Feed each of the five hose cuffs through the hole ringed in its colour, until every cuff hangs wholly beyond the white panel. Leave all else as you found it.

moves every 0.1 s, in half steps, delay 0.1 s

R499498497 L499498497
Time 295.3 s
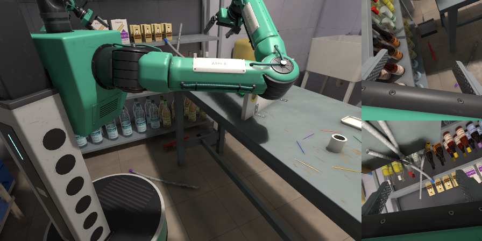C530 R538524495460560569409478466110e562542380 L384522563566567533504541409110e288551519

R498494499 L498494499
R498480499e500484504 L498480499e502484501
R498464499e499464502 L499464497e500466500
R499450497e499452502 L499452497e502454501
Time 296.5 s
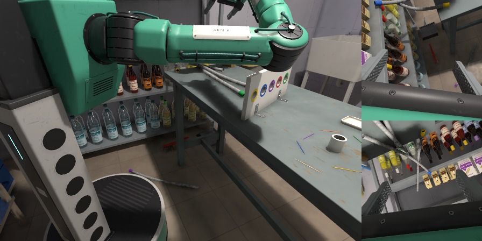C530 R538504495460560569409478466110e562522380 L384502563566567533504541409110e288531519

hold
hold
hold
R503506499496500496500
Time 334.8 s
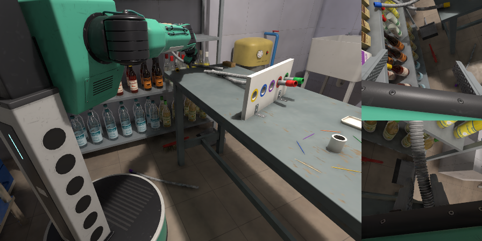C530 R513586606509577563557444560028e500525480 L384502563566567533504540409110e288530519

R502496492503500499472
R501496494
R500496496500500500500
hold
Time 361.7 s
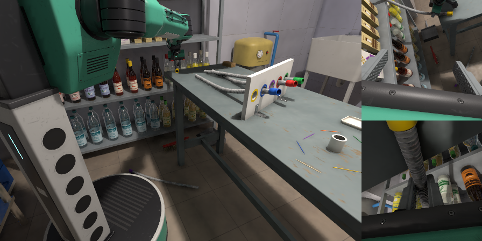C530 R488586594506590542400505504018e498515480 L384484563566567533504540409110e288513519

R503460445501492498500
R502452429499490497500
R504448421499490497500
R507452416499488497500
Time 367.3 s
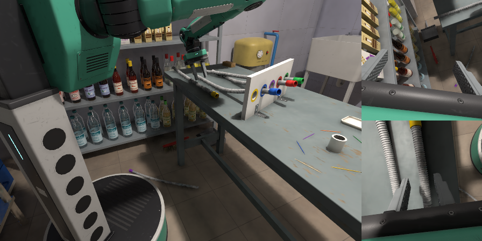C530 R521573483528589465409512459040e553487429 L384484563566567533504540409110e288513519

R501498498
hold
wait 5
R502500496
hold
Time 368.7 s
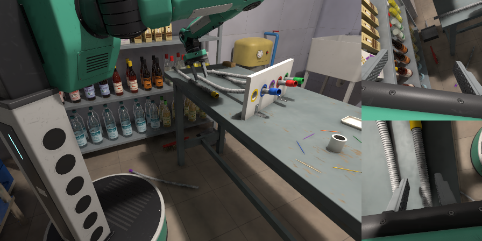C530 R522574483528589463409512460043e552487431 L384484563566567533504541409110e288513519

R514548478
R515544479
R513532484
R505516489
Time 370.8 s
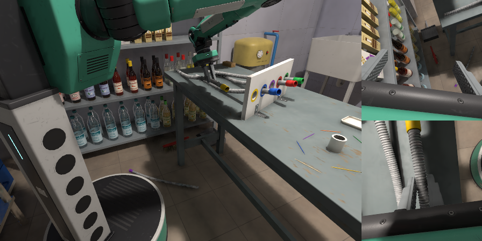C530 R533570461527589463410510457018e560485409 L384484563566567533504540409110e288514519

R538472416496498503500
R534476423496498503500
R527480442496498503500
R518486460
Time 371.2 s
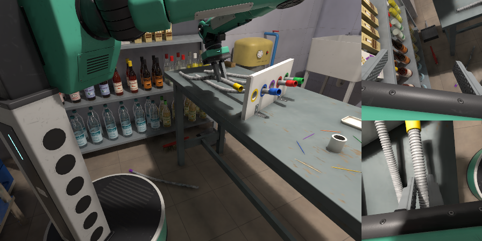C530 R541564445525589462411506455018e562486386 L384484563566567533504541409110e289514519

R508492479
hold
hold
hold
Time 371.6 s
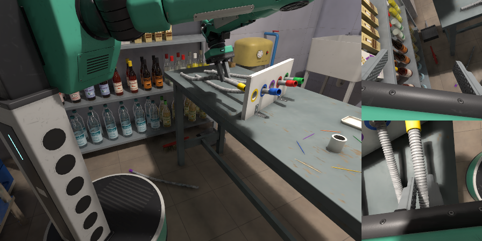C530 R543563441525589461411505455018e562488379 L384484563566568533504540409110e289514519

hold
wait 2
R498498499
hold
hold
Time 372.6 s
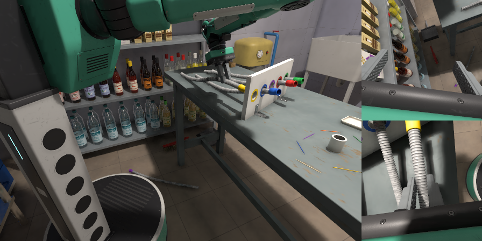C530 R544565439525589461411505455018e562488377 L384484563566567533504540409110e288513519

R516510468
R514502467
R520498456
R525498446
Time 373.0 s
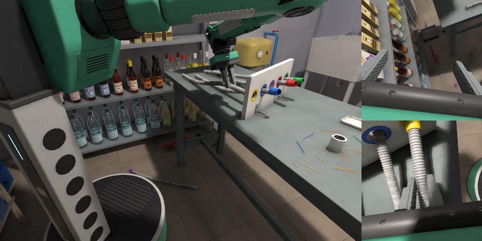C530 R548567433525588460411505455018e561491369 L384484563566568533504540409110e288513519

R530500437
R530500437
R526500444
R519500458500500500518
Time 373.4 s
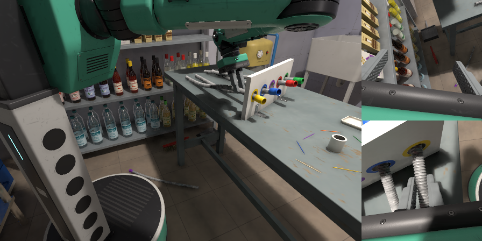C530 R553568422525588461411505455018e557498352 L384484563566567533504541409110e288513519

R510498476
hold
hold
hold
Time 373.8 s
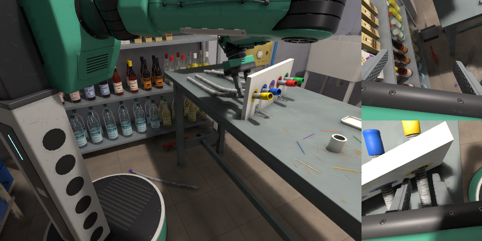C530 R557568414525588461411505455036e554501345 L384484563566567533504541409110e288513519

hold
hold
hold
hold
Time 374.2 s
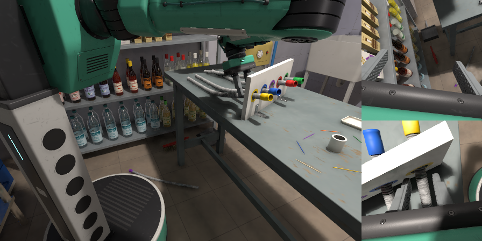C530 R557568414525588461411505455036e554501345 L384484563566568533504540409110e288513519

hold
hold
hold
hold
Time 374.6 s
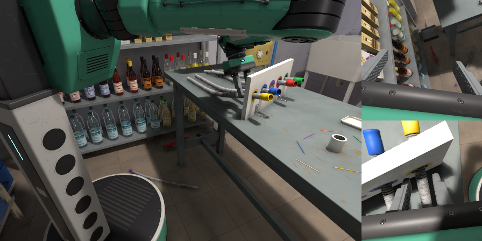C530 R557568415525588461411505455036e554501345 L384484563566568533504541409110e288513519

hold
hold
hold
R496482503
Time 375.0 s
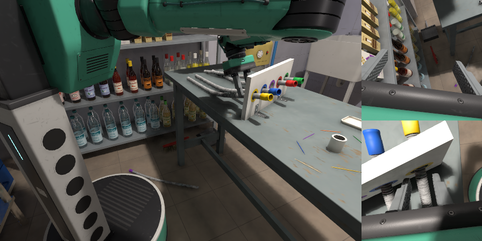C530 R557568415525588461411505455036e554501345 L384484563566568533504541409110e288513519

R492464512
R478452529500502500500
R464450549500508500500
R451464570500512500500
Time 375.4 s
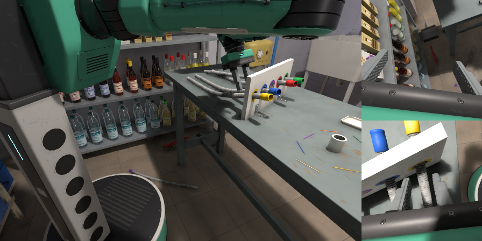C530 R555563416525588461411505455036e555499348 L384484563566567533504541409110e288513519

R442484583502516501500e533464613
R437496585501518503500e526470616
R432502582503520504500e517470616
R427502578504524502500e509476615
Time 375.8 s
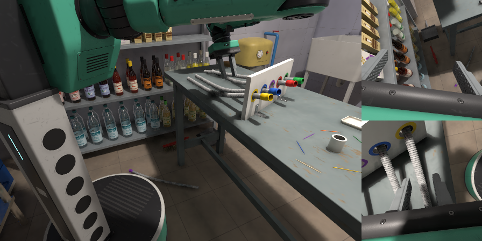C530 R543557435520589458406505465036e561492370 L384484563566568533504540409110e288513519

R419504571503526504500e503484609
R413510566503528504500e498488602
R410512562503532504500e492494599
R408512559504532504500e488496590
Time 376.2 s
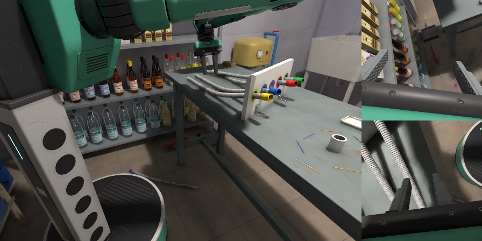C530 R526558451510590457401503483036e562487394 L384484563566567533504541409110e288513519

R407514556504532504500
R406514553504532504500
R407514556504532504500
R407514556504534504500
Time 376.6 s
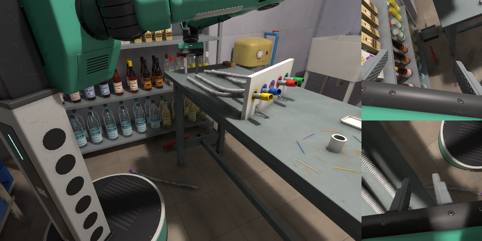C530 R508561462500590457400501504036e559487413 L384484563566568533504540409110e289514519

R407516556503534504500
R409518557504534502500e467508579
R409522557505532503500
R411526556504534504500
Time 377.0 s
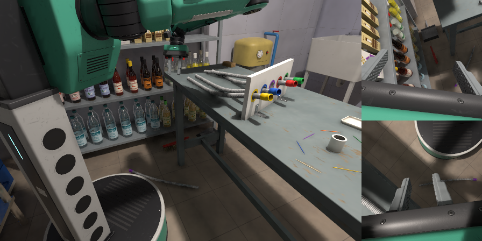C530 R485565476486591461405499531036e553490430 L384484563566568533504540409110e289514519

R411534556504536504500
R414540555504536504500
R417546552504536504500
R423552551507536504500e461532550 Le505502503
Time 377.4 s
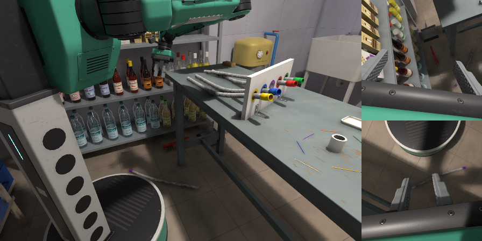C530 R467571487476591466414497552036e545495445 L384484563566568533504540409110e288514519

R424558549507538504500
R427564546504540504500
R433570544504542504500
R438576543507542504500
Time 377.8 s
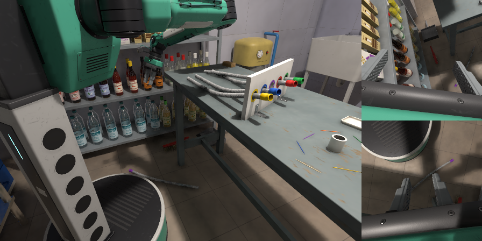C530 R448584499465591478435493576036e536503456 L384484563566567533504540409110e289514519

R442580540507542504503
R445584537507540504500
R452588534504538504500
R456592529504538504500e455554522
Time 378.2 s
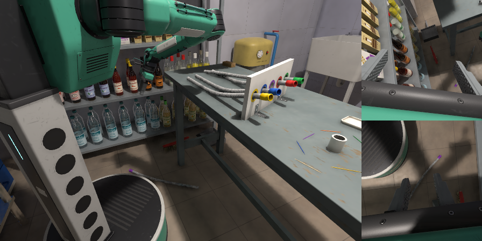C530 R435599507458590491458490590039e527514462 L384484563566567533504540409110e289514519

R461594529505538503500
R463594528505538503500
R464598527505538503500
R465596525505538503500
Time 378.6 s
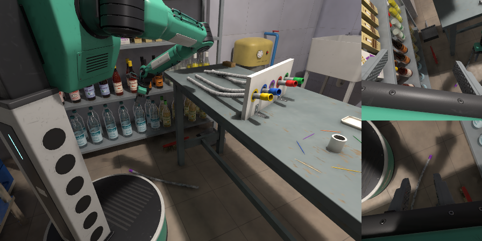C530 R424621515455589506488487598039e517526467 L384484563566567533504540409110e289514519

R465596525505538503503
R465596525505536503500e445604477
R465596525506536501500e444630451
R468594524506536501500e437636434 Le496498498
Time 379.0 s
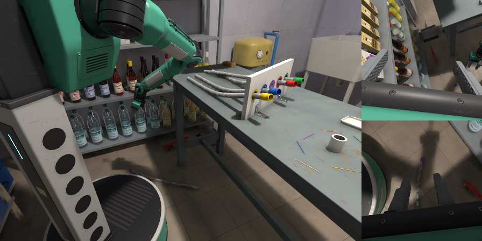C530 R415642521456588521516485598039e505544466 L384484563566567533504540409110e289514519

R473586522506534501500e428622430
R481568515504526500500e433590442
R491548509503518499500e449558459
R500526504503510499500e473530478
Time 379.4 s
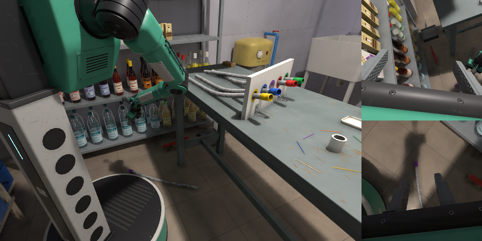C530 R407660526461586532539484591042e491569453 L384484563566567533504540409110e288513519

Re489512490
hold
R503498499
hold
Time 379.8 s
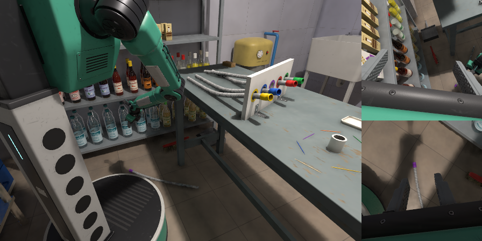C530 R407663527463586535543483589042e487573450 L384484563566567533504540409110e288513519

hold
hold
R503498499
hold
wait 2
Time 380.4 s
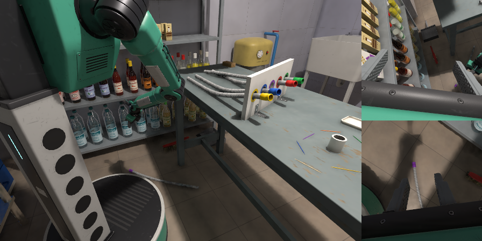C530 R407663527463586535543482589042e487573450 L384484563566567533504540409110e288513519

hold
R500502500e498504504 L502504496e502510501
R501510498e498512504 L502510496e502516501
R499518497e497520501 L501518498e502522501
R501524498e497526501 L501522498e502528501
R500530500e497532501 L500528496e502534501
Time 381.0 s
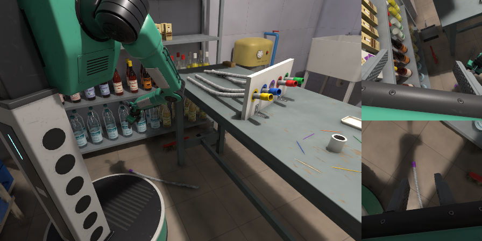C530 R407666527463586535543482589042e487575450 L384487563566567533504540409110e288515519

R501534498e499538502 L500534496e502540501
R499540497e496542503 L502542496e500544500
R501546498e493544501 L502548496e499546497
R500550500e491544500 L501548498e496546496
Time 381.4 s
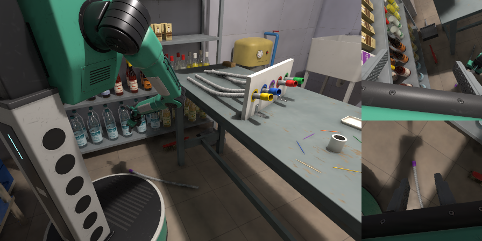C530 R407674527463586535543482589042e487583450 L384495563566567533504540409110e288523519

R501546498e493544501 L501544498e498546499
R499540497e497542501 L502540496e502544501
R501540498e497542501 L502540496e502544501
R501540498e497542501 L500540496e500544500
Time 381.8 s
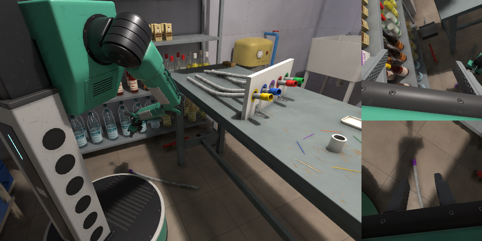C530 R407684527463586535543482589042e486593450 L384506563566567533504540409110e287533518

R501540498e497542501 L500540496e500544500
R501536498e499540502 L502536496e504542502
R501538498e499540502 L501538498e502542501
R501538498e499540502 L501538498e502542501
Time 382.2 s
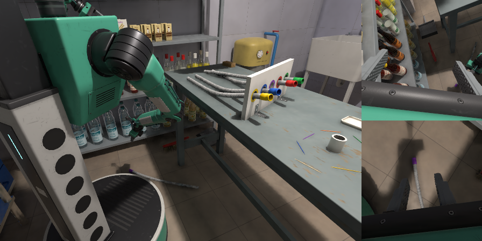C530 R407692527463586535543482589042e486602450 L384514563566567533504541409110e287542518

R501540498e497542501 L502540496e500544500
R500538500e497540501 L502538496e502542501
R500538500e497540501 L502538496e502542501
R501536498e499540502 L501536498e502542501
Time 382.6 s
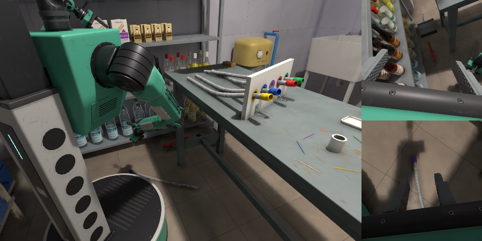C530 R407702527463586535543482589042e486611450 L384524563566567533504540409110e287551518

R501540498e497540501 L501540498e500544500
R501540498e496540503 L500540496e500542500
R498538499e497540501 L500538496e500542500
R500538500e497542501 L501536498e502542501
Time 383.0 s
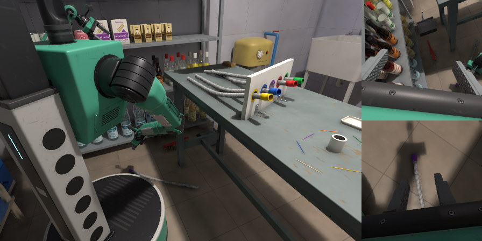C530 R407711527463586535543482589042e486619450 L384533563566567533504540409110e287560518

R501538498e499542502 L501536498e504542502
R501540498e497542501 L502540496e500544500
R501540498e497540501 L502540496e500544500
R498538499e497540501 L501538498e500542500
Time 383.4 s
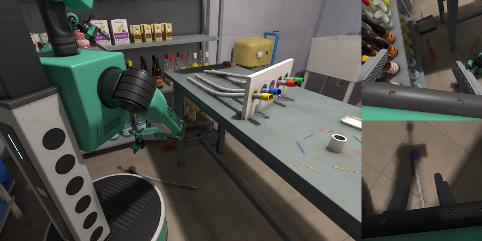C530 R407720527463586535543482589042e486628450 L384541563566567533504540409110e287569518

R500536500e499540502 L501536498e502542501
R501538498e497542501 L501538498e502544501
R501538498e497540501 L502538496e500542500
R501536498e499540502 L502536496e500540500
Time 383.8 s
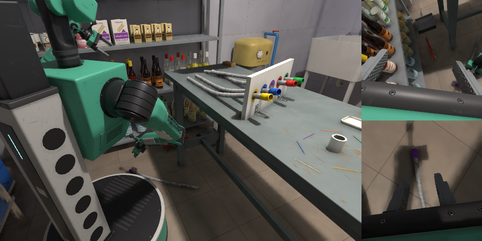C530 R407728527463586535543482589042e486637450 L384549563566567533504540409110e287578518

R500538500e499540502 L499536497e502542501
R500540500e497542501 L499538497e502544501
R498538499e497542501 L501540498e502544501
R501540498e497542501 L502540496e500544500
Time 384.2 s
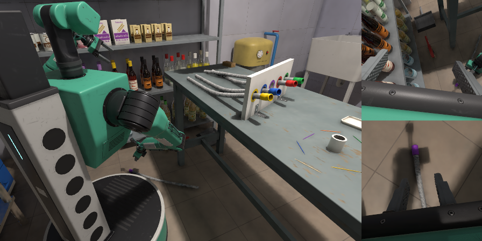C530 R407738527463586535543482589042e486646450 L384559563566567533504540409110e287587518

R501540498e499540502 L502538496e500542500
R500538500e499542502 L501538498e500542500
R500538500e497544501 L501540498e502544501
R501540498e498542499 L501540498e502544501
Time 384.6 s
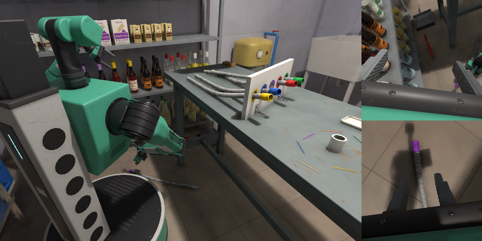C530 R407747527463586535543482589042e486655450 L384568563566567533504540409110e287596518

R501538498e497540501 L501538498e500542500
R500538500e497540501 L501536498e500540500
R500536500e499540502 L501536498e502542501
R500532500e504538502 L501532498e504542504
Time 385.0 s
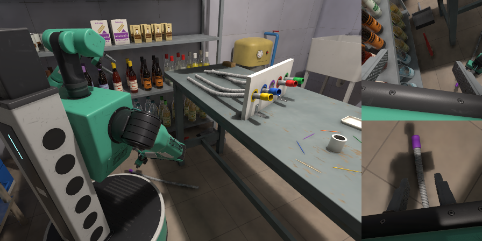C530 R407756527463586535543482589042e486664450 L384577563566567533504540409110e287604518

R500526500e505536503 L501526498e506538505
R500520500e504528502 L502518496e504528504
R500512500e500516500 L500512496e502518501
R500506500e497508501 L499506497
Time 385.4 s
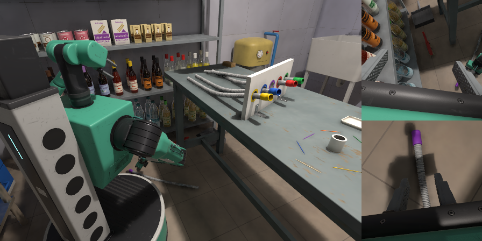C530 R407762527463586535543482589042e487672450 L384583563566567533504540409110e288612519

hold
hold
hold
R509512496502500501500e496512487
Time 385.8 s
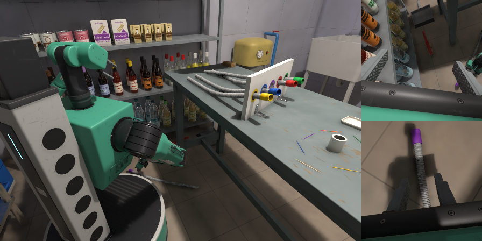C530 R407763527463586535543482589042e487673450 L384584563566567533504540409110e289613519

R517528493504498502497e493524474
R524552492503498504500
R522568496504498504495
R506568505
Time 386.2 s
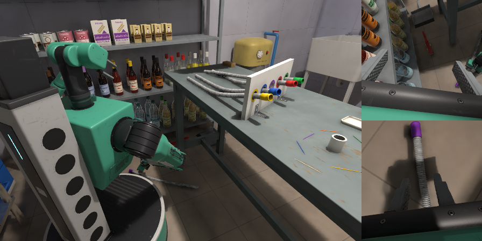C530 R410769526461585536542482589039e486676446 L384584563566567533504541409110e288613519

R487558516
R481544520
R486532515501500498500
R492516507
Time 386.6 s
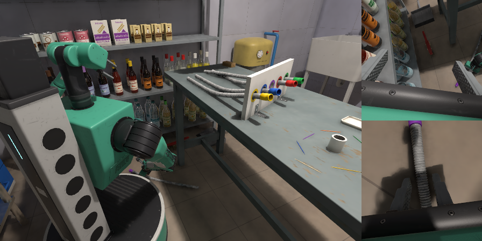C530 R409782529460584537542481589036e471678448 L384584563566567533504540409110e288613519

hold
hold
R500500500500500500464
hold
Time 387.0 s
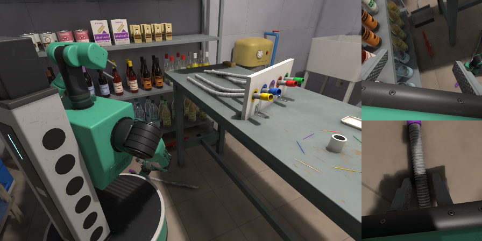C530 R408784530460584536542481589036e466678448 L384584563566567533504540409110e289613519

L501498498
hold
hold
hold
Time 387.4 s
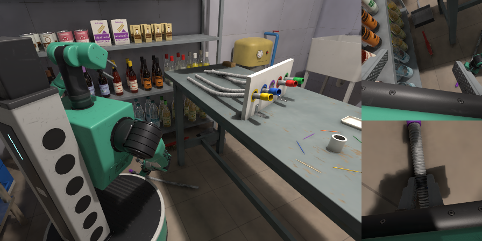C530 R408785529460584536541482589018e466678448 L384584563566567533504540409110e289613519

hold
hold
R499492502e495492502 L501492498e498494499
R499484502e495486502 L501484498e498488499
R500476500e496478500 L502478496e498482499
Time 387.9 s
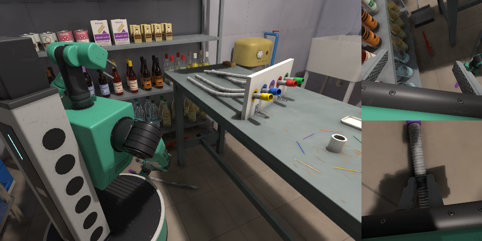C530 R408784530460584536542481589018e466677448 L384584563566567533504540409110e288613519

R499472497e498474499 L502472496e498476499
R501466498e498468499 L501466498e498470499
R501458498e500462500 L499460497e500464500
R501452498e504458500 L501454498e502460501
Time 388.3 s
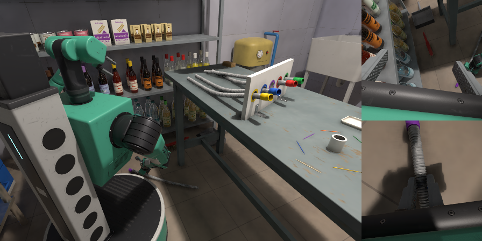C530 R408780530460584536542481589018e465672449 L384579563566567533504540409110e288607519

R499448497e511458501 L501450498e503458504
R499448497e511458501 L501450498e504458504
R500452500e504458500 L502452496e502458501
R500456500e500460500 L502456496e500460500
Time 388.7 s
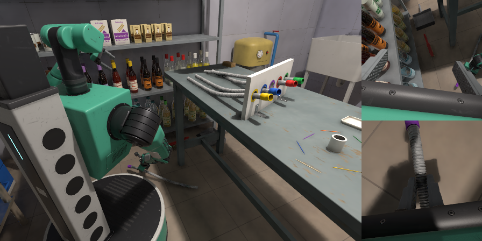C530 R408769530460584536542481589018e468663449 L384568563566568533504540409110e289598520

R501458498e500460500 L499458497e500464500
R501458498e498460499 L501458498e500464500
R501456498e498460499 L501458498e500462500
R501456498e500458500 L502456496e500460500
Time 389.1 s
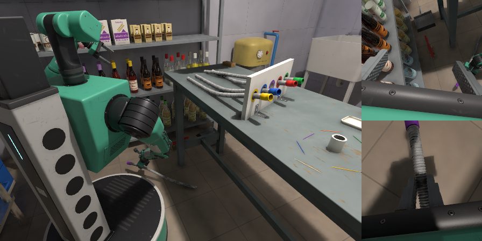C530 R408760530460584536541481589018e468654449 L384559563566567533504540409110e289589520

R501458498e497460501 L502458496e500462500
R500458500e494460499 L501458498e500462500
R498456499e498460499 L501456498e500462500
R499456497e500460500 L499456497e500462500
